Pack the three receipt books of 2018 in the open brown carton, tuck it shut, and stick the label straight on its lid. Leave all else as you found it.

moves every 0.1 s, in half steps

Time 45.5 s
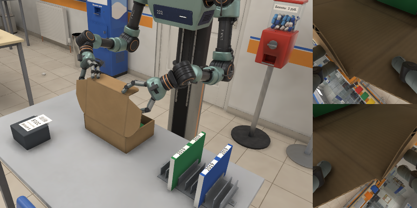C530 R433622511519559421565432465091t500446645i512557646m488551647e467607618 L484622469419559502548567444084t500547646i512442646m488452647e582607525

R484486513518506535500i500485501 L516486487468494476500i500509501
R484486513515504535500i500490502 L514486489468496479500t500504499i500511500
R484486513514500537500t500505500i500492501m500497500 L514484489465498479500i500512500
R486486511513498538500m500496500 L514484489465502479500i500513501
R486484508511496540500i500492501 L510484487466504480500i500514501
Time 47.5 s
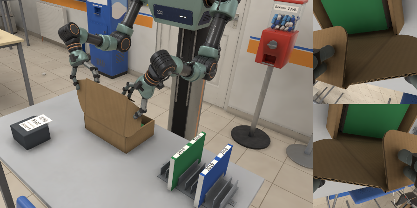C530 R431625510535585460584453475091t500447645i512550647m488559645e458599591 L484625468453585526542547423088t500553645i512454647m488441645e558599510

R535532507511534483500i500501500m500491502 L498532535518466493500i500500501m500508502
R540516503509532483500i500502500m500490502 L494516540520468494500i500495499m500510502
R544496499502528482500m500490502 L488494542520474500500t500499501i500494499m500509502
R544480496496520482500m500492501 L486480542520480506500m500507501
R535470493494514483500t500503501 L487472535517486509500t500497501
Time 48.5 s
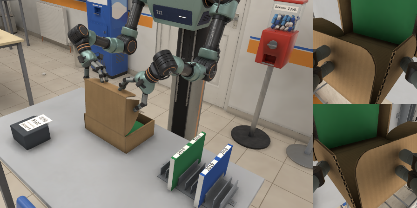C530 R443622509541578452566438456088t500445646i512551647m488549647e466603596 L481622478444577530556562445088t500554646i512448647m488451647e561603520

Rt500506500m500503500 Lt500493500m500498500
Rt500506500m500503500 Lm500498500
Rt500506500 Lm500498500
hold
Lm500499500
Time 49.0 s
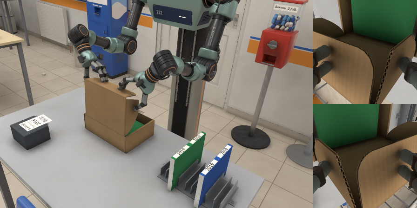C530 R443623509541578452566438456087t500448646i512551647m488552647e466603596 L481622478444577530556562445087t500553645i512448647m488448647e561603520

hold
Rm500501499 L500496503501498499500
Rt500504500 L497494500506492497500
R504498499497500500500 L494490497510486496500
L489484491517480492500m500500499
R504498499497498500500m500499500 L487482487521474487500
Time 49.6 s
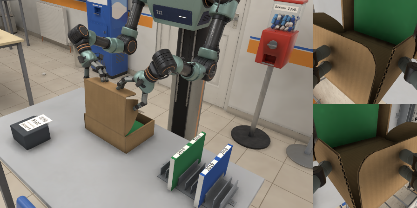C530 R443623509541577451566438457087t500448645i512552647m488553646e466603596 L480621477444577530562563454087t500552645i512448647m488448647e560603518

R503498497494498500500t500503500 L486480486524472487500t500496500
R504498496 L489482486523470489500
Rt500502500 L492486486523470489500m500500501
R506500500497498500500i500500499 L493492487523470486500t500497500
L493494484523470486500
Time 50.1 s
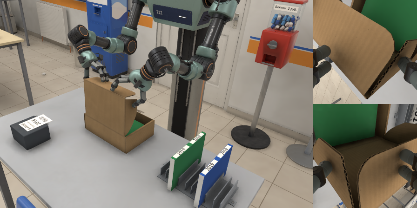C530 R443623508542576450566437460087t500448645i512552647m488552646e466603596 L477618473445578532578561485087t500552645i512448647m488447647e556600513

R503500500496498499500t500501501 L494498486523472489500
Rm500499501 L494504486523472489500
R504500499 L496514487521474487500
R506500500t500501500i500499501 L499530490518478490500
R504502501497500500500t500501500 L501544496516486496500t500498501
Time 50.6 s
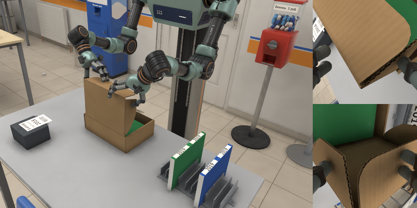C530 R444623508543575450567436461088t500448646i512553646m488552647e466603597 L476621469446577534584552515086t500552645i512448647m488448647e555598509

R508504509494500500500i500499501 L507542507507498504500
R515510516493500501500t500501500 L514532523496510513500t500499501
R528518531493494504500t500500499i500498500 L524526535487514518500t500500501
R537526543491488508500t500501500 L532526547486516520500t500500501
R542536548493484513500t500501500i500499500 L535526550483514520500t500500499
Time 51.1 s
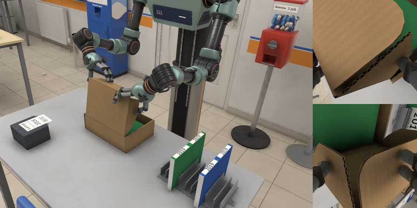C530 R448626514543574448570436468089t500446645i512551647m488553647e471606604 L480630475441573535579560508087t500552646i512448647m488448647e563603516

R542542546494484514500 L534528548483514520500t500500499
R541550544497484514500i500501500m500498500 L535534547486514520500
R535552538498484516500 L535534544487514518500
R527554536501488516500t500502501 L534534537489512514500
R520556537504494513500m500498500 L534534528490510510500
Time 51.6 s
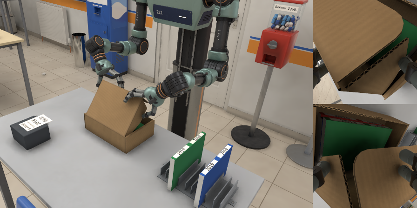C530 R457639525540578452581446480089t500446645i512552647m488553646e483609614 L488638486434567533568572490089t500553645i512447647m488448647e577607528

R507554538508502509500 L535530516490506504500
R496552538510506504500t500502500 L535526507493504499500i500502500
R494550534510510504500 L533526504494504497500
R498550527511510503500t500500499m500496501 L530530504494504497500t500501500i500504500
R504546518511510503500t500499500m500495501 L527534507493502496500t500501500
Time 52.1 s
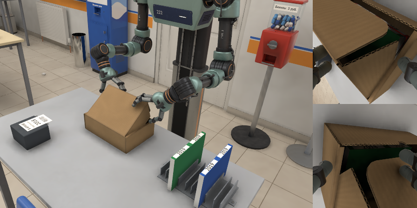C530 R457653534534583456583451472088t500448646i512552647m488554646e487609621 L497646489435569532567572482089t500552645i512445646m488448647e585608531

R507538510510510501500 L524534507493502496500i500505500
R507526507507508501500t500499500m500494501 L518534507493502496500i500506500
R503516503 L514536509496502496500
L511530509497502497500i500508501
R500500500m500497500 L507520507497502497500i500510501
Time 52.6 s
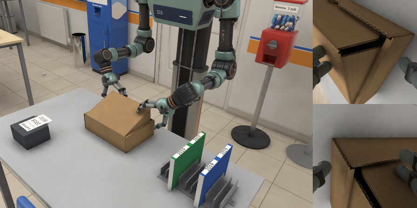C530 R458660536532586459582454466087t500447646i512552647m488550647e490609621 L501654490437572530569569478090t500553645i512443646m488448647e588608534

Rm500498499 L504512504
Rm500499499 Li500512501
Rm500501499
Li500513501
R499494501t500505500i500496500m500495500 L503504500i500514501
R499492507t500513500i500488500m500488500 L506514503
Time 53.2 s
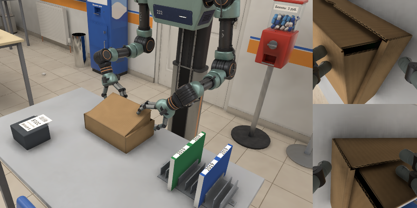C530 R458660536531586459582454466085t500448645i512551647m488549646e490609621 L501656491438573530569569477090t500553645i512445646m488448647e588608535

R497488514i500488500m500488500 L508524506499502499500i500514501
R487480527t500509500i500488500m500488500 L508534509497502497500i500513501
R476470538499502499500i500488500m500488500 L510540510497502497500i500513501
R460468542497506497500t500504500i500488500m500488500 L511540511
R450472541496510493500t500511500i500495500m500495500 L508532509
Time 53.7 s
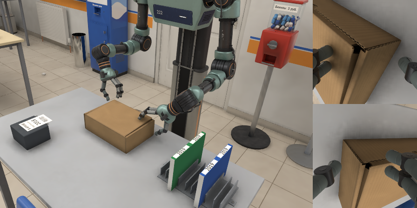C530 R454655543531585458581453465055t500461646i512533647m488532647e484608631 L503664492439574530570568476086t500553645i512453647m488447647e588608536

R445480529492518489500i500495500m500496500 L504518504497500500500i500506500
R443490519489524486500t500508499i500493499m500492499 L503504503i500504500
R443500514486528483500t500503500i500497500m500498500 L504484501i500504501
R443504511486530483500t500509498i500494499m500493499 L506460500i500503501
R443504511483530483500t500500501i500501500m500502500 L510434496i500500501
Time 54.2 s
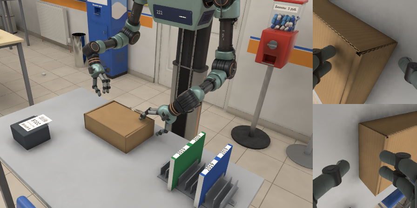C530 R439653547531576444565440454037t500473645i512526646m488526647e466602645 L504663492439574529570567475085t500553645i512456648m488447647e589608537

R446504511483530483500t500498500 L520418494i500494499
R446504511486532483500t500496501 L528404492i500493499
R445504510486532483500 L537394489
R446504508485532484500 L540394489
R446506508485532484500 L540398489
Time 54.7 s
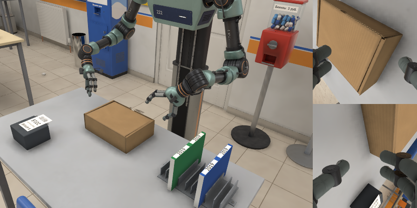C530 R424654549524563426541424449040t500471646i512527646m488528646e459596651 L511639490439574529570567475088t500553645i512449647m488447647e602604530

R445506510485532482500 L533414493
R446504508485530482500 L524438496
R445504510486530483500 L513466499
R445504510486530483500
R446506508485532484500
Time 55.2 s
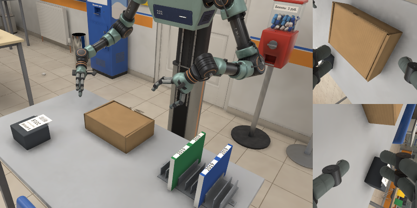C530 R409656551511550414513413452040t500471646i512527646m488528646e456595651 L517625489439574529570567475088t500553645i512449647m488447647e613597520

R446506508483532483500
R448504507485532482500
R445504507485532482500
R446504508486530483500
R446504508486532483500
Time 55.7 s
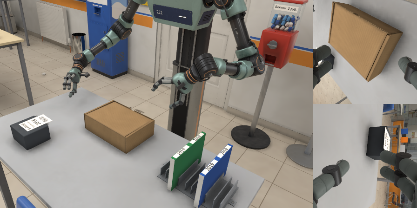C530 R393657553493537407487408464040t500471646i512527646m488528646e454596647 L516625489439574529570567475088t500553645i512449647m488447647e613597520

R450504507487530484500
R458504505489526486500
R467500504490520490500
R480500503494512494500
R491498503497506497500
